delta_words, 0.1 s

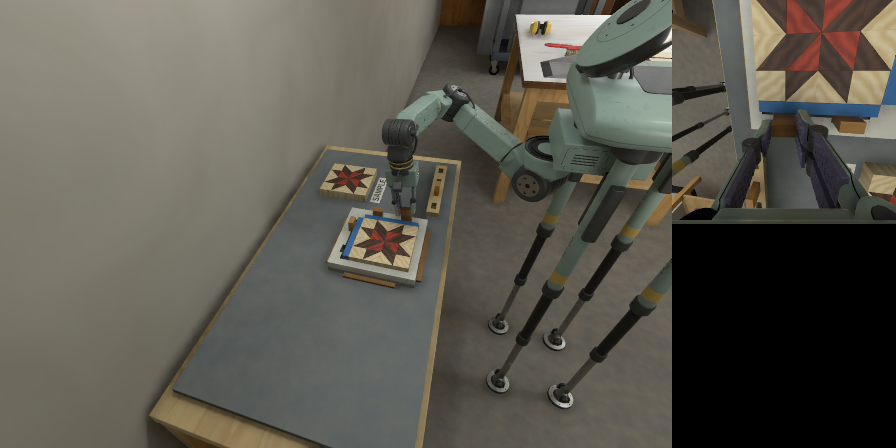R 164 692 807, 13 99 -5, -94 14 31, 29. Base. Camera 1647, -4 68 73, 100 7 0

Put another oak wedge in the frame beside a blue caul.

R left 2 down 2 away 1 tipaway 0 close 10 B500500500
